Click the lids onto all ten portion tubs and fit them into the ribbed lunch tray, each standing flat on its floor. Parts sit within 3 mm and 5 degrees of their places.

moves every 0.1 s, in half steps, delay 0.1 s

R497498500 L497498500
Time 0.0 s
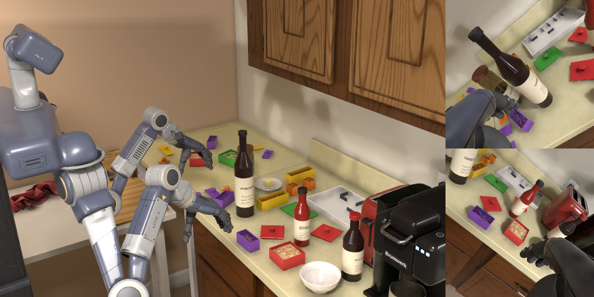C523 R484695558500600500585500553096t515488623i521606624m504606625r487607622l472604602e442694487 L472691647500600500415500447096t515512623i521394624m504394625r487393622l472396602e406695605

hold
Li501500500r500511501l500502501
Li502500500m501500500r500542494l502524507
Li502500500m502500500r502563467l506554496
Lr503550448l507560468
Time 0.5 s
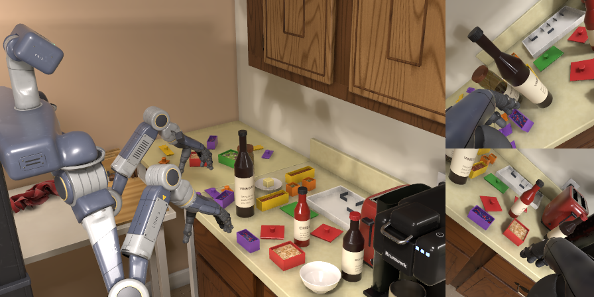C523 R484695558500600500585500553096t515488623i521606624m504606625r487607622l472604602e442694487 L472691647500600500415500447096t515512623i522395624m505394625r487424620l473412608e406695605

Ll505538455
Ll501511465
Ll500500486
Lr500499495l500499494
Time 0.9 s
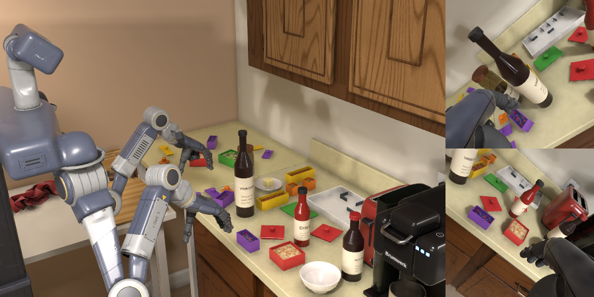C523 R484695558500600500585500553096t515488623i521606624m504606625r487607622l472604602e443694487 L472691647500600500415500447096t515512623i523394624m506394625r490461571l478462564e406695605

hold
Ri501500500r500489501l500498501
Ri502500500m501500500r500458494l502476507
Ri502500500m502500500r502437467l506446496
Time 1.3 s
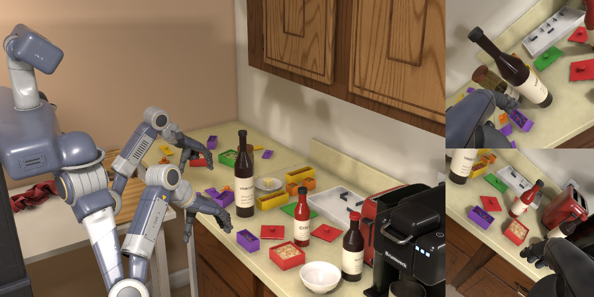C523 R484695558500600500585500553096t515488623i522605624m504606625r487599622l472602603e443694487 L472691647500600500415500447096t515512623i523394624m506394625r490460566l479461560e406695605

Rm502500500r503450448l507440468
Rl505462455
Rl501489465
Rl500500486
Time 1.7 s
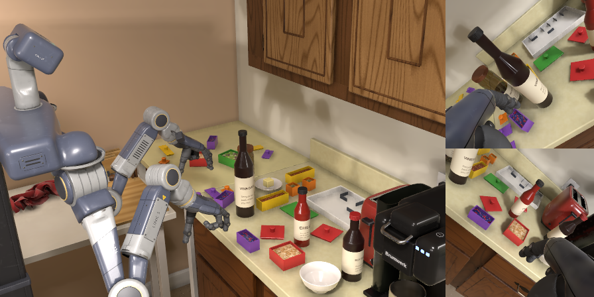C523 R484695558500600500585500553096t515488623i523606624m506606625r490539572l479537570e442694487 L472691647500600500415500447096t515512623i523394624m506394625r490460566l479461560e406695605

Rr500501495l500501494
hold
L500494500500500497500
L504484501499500494500e504498511
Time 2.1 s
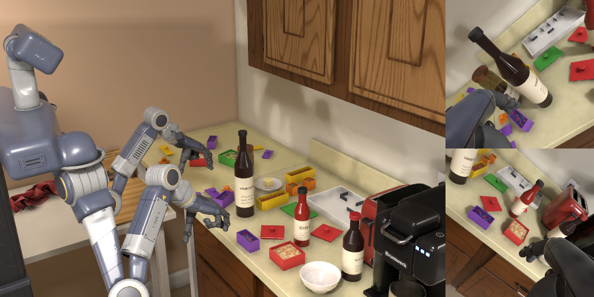C523 R484695558500600500585500553096t515488623i523606624m506606625r490540567l478539560e443694487 L472690647500600500415500447096t515512623i523394624m506394625r490460566l479461560e406695605

L512474501500500490500e507498521
L517466501500500487500e510496526
L520458498500500484500e512494530
L521452496500502484500e513494538
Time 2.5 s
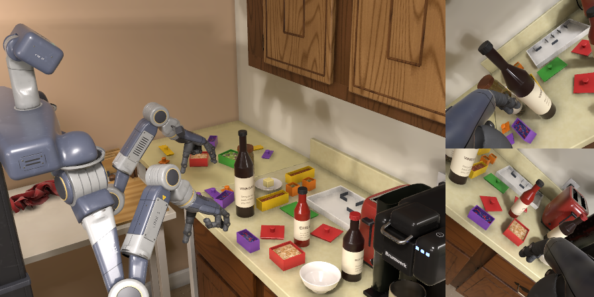C523 R484695558500600500585500553096t515488623i523606624m506606625r490540566l478539560e442694487 L476684647508600500415507447096t515512623i523394624m506394625r490460566l479461560e408694609

L521448496501502483500e513492545
L521446496501502483500e511490551
L521446493501504483500e510490556
L517452491501504486500e507490562
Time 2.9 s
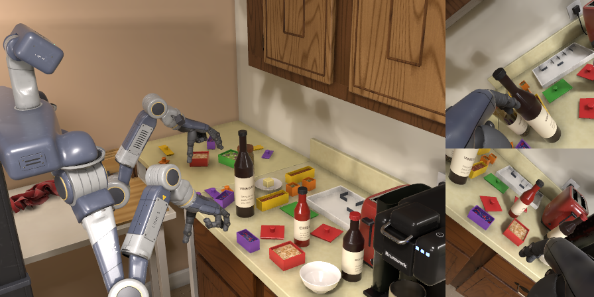C523 R484695558500600500585500553096t515488623i523606624m506606625r490540566l478539560e442694487 L482673646520598501416518449096t515512623i523394624m506394625r490460566l479461560e410693618

L511460489503504487500e501488567
L509470489502506491500e497488569
L504482488501506496500e493486571
L500494490501504498500e489484573
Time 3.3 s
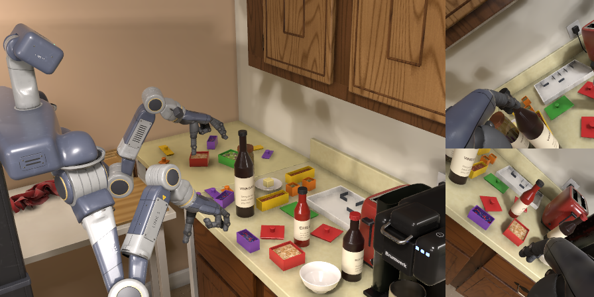C523 R484695558500600500585500553096t515488623i523606624m506606625r490540566l478539560e442694487 L486665644528596502416525452096t515512623i523394624m506394625r490460566l479461560e411690633

L495508493500504503500e482484572
L491522495499502507500e477484571
L484534500500500510500e474484566
L481542505500500513500e472484562
